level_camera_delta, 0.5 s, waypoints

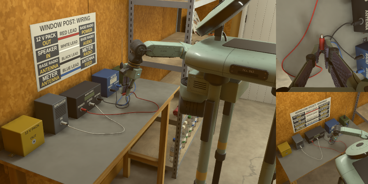R -45 577 1366, -23 97 5, -74 -21 64, 11. Base. Camera 1531, 1 39 92, 100 -3 0

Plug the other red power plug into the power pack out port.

R399494332473552534490
